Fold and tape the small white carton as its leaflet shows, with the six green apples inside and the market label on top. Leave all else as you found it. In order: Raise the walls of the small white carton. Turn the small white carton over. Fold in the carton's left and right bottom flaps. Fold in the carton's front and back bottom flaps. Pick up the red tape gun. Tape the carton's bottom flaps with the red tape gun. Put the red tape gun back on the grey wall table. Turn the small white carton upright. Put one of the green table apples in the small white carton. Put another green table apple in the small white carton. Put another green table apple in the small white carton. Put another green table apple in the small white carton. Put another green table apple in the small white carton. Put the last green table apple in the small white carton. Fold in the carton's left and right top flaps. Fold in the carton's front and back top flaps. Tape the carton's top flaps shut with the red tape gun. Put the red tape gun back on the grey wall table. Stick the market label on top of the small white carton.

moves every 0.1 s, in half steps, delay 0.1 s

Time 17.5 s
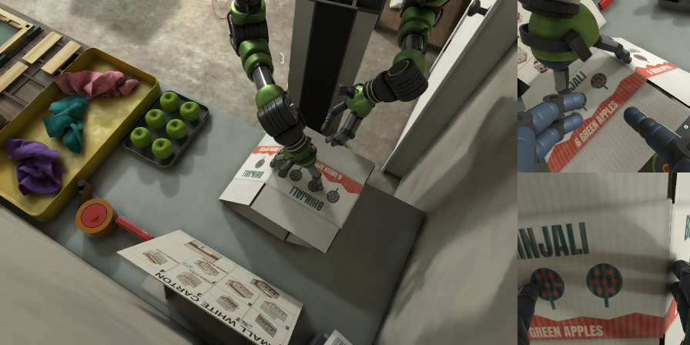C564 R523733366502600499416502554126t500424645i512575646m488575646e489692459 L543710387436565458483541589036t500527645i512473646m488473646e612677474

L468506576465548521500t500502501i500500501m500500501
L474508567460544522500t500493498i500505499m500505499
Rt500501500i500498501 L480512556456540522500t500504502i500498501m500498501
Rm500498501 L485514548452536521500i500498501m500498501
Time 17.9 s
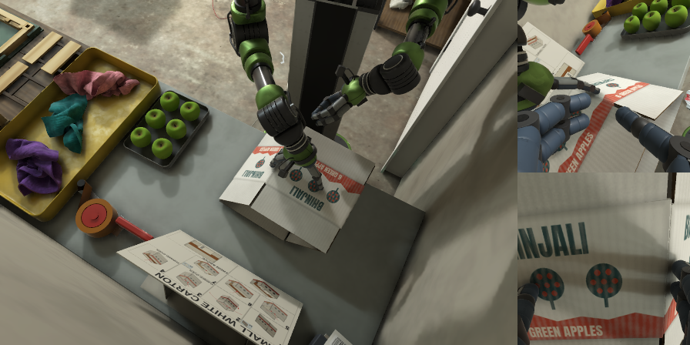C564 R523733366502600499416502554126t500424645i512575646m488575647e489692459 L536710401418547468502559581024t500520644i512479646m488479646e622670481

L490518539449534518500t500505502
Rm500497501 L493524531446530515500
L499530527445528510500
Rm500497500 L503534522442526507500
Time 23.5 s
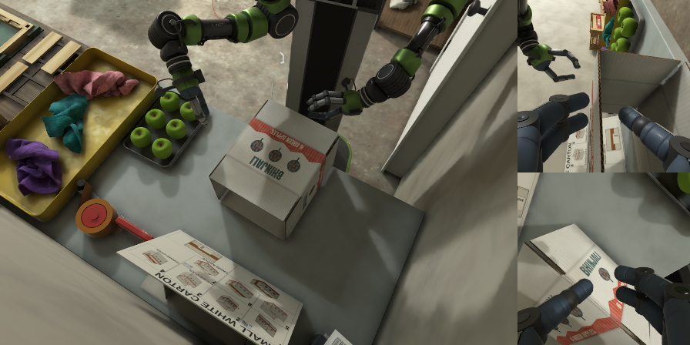C564 R456709399525593472478533592022t500480645i512519647m488519646e509689473 L536724414402514488514599502029t500524646i512477647m488477647e636662482

R448500522490524498500
R448500522490524498500
R448502520489524500500
R450500520489524500500
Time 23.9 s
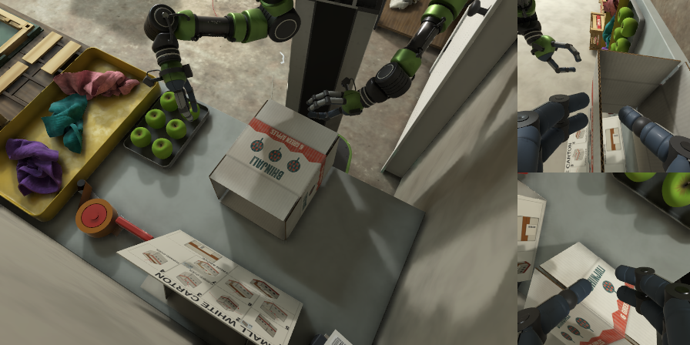C564 R446709402521590463493539592024t500479645i512520647m488520647e511689469 L536724414402514488514599502029t500524646i512477647m488477647e636662482

R450500520489522502500
R450500522489522502500
R448502522487522502500
R448500522486524503500
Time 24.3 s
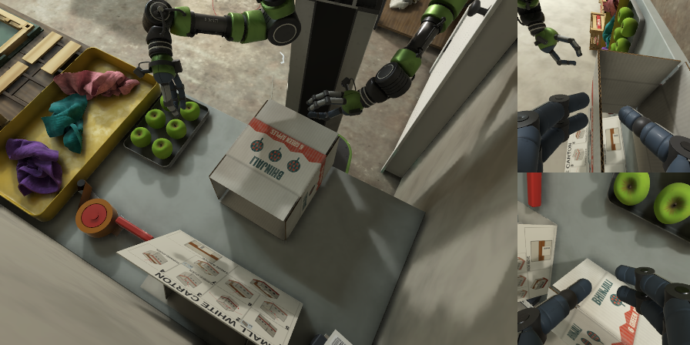C564 R437709406515587454505546589024t500479645i512520647m488520647e511689466 L536724414402514488514599502029t500524646i512477647m488477647e636662482

R450500522486524503500
R451500523486524503500
R451500523485524505500
R451500525485524505500
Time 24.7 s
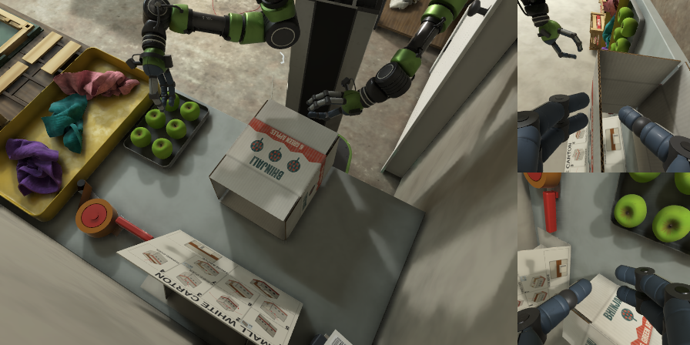C564 R428709410506583445517554583024t500479645i512520647m488520647e512689463 L536724414402514488514599502029t500524646i512477647m488477647e636662482

R453502525485524505500
R454500526485524505500
R456502529485524505500
R460500528487522506500
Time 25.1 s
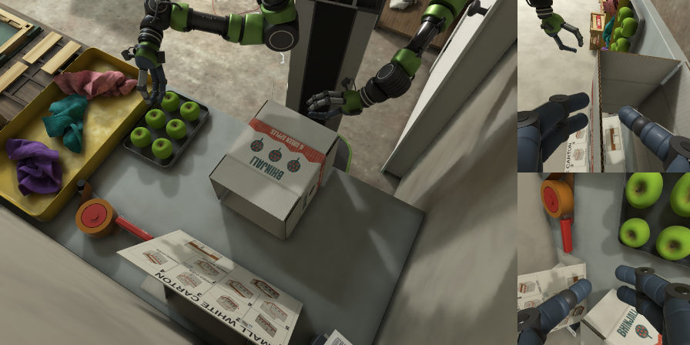C564 R419709414495577437527562574024t500479645i512520647m488520647e512689460 L536724414402514488514599502029t500524646i512477647m488477647e636662482

R474500520492516504500
hold
hold
hold
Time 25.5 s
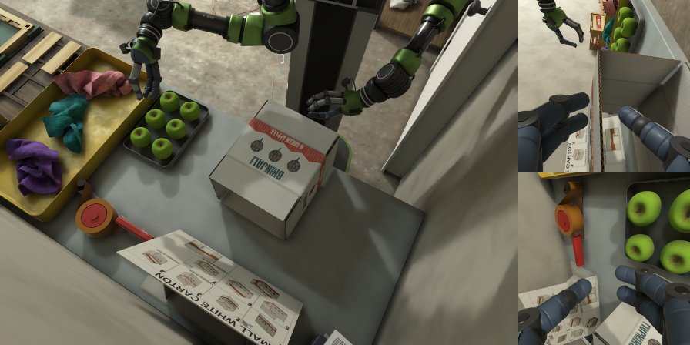C564 R414709418486573434532567567024t500479645i512520647m488520647e512689459 L536724414402514488514599502029t500524646i512477647m488477647e636662482

hold
hold
R498500499
R499500497
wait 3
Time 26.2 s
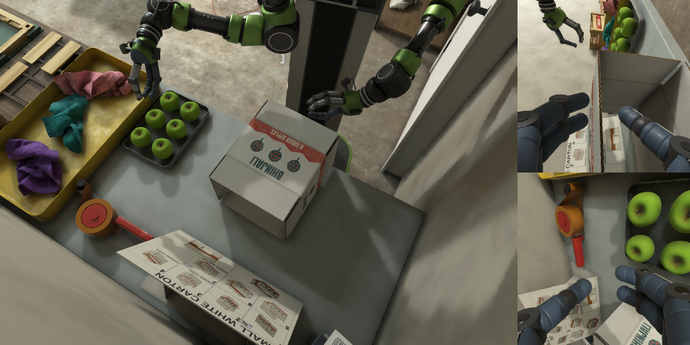C564 R413709418486574434533567567024t500479645i512520647m488520647e512689459 L536724414402514488514599502029t500524646i512477647m488477647e636662482

L489502502501498498500
L477502505
L469498504499500502500
R501500498 L469496491
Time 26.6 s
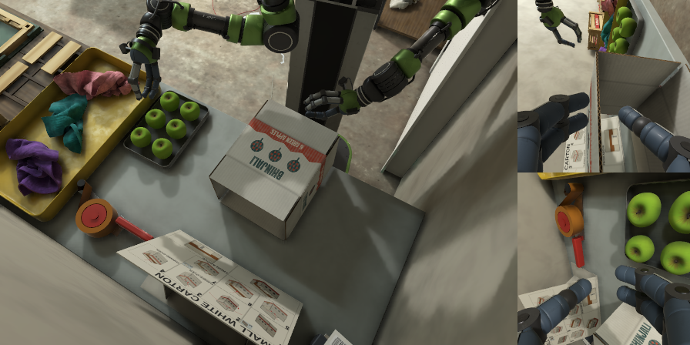C564 R413709418486573434533567567024t500479645i512520647m488520647e512689459 L534724415402515488515599502029t500524646i512477647m488477647e646662472

L471498479
L475498468
L480500461
L483498458
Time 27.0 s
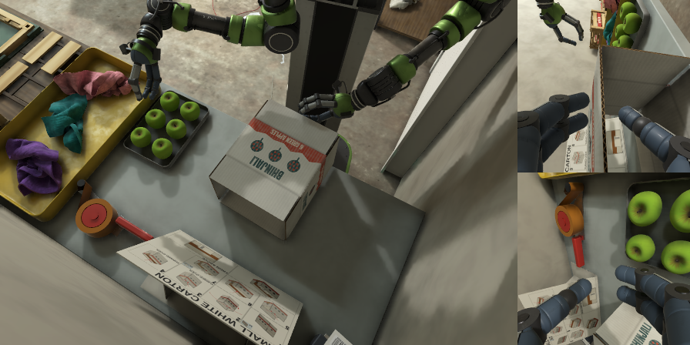C564 R413709418486574434532567567024t500479645i512520647m488520647e512689459 L529724411402514487513599502029t500524646i512477647m488477647e646666465

L488498462t500495500i500505500m500505500
L494500475
Lt500494500i500505500m500505500
L501500496t500494500i500505500m500505500
